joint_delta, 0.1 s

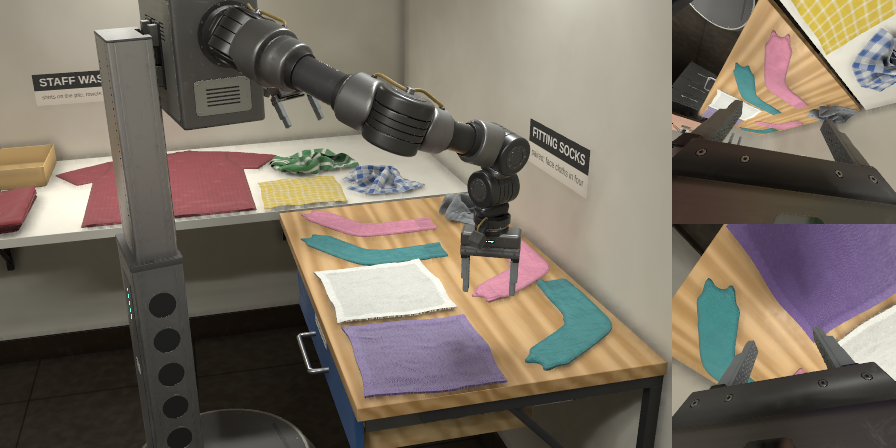R joints 54 64 -74 77 -70 -10 48, 445 -556 913, 0 1 -100, -78 63 0, 78. L joints 57 77 -72 125 -51 2 63, 403 321 1065, 19 -54 -82, 94 34 0, 110. Torso joints 903. Base. Camera -364 -1725 1608, 36 86 -37, 92 -40 -3

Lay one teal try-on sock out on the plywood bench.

R521493485457499512380496
